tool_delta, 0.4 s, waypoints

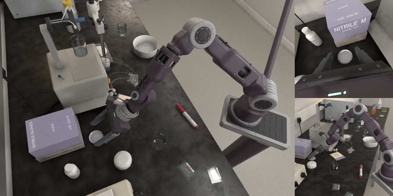R -139 699 294, -69 69 -22, -31 0 95, 76. Camera 738, 6 83 55, 100 -8 0

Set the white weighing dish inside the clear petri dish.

R490500518500500500487
